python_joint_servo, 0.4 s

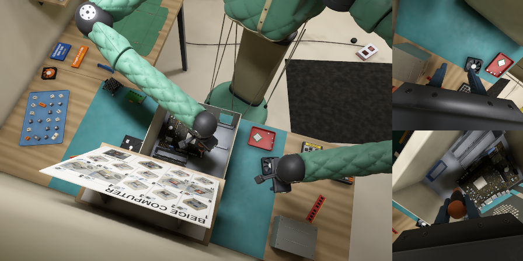R joints 81 17 -102 104 76 -77 98, 646 126 185, 1 0 -100, -15 -99 0, 32. L joints 89 73 -112 120 78 -71 -4, 607 423 204, 0 0 -100, -80 -60 0, 50. Torso joints 908. Base. Camera 901 297 1138, -28 -23 -93, -60 80 -1
right.servo_j([1.408, 0.295, -1.788, 1.812, 1.329, -1.350, 1.718])
right.gripper.move(0.032)
left.servo_j([1.554, 1.273, -1.948, 2.094, 1.355, -1.231, -0.064])
left.gripper.move(0.050)
torso.move(0.908)
base.move(0.000, 0.000, 0.000)

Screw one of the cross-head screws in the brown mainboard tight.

right.servo_j([1.463, 0.293, -1.845, 1.816, 1.376, -1.286, 0.813])
right.gripper.move(0.000)
left.servo_j([1.556, 1.274, -1.947, 2.095, 1.357, -1.233, -0.064])
torso.move(0.906)
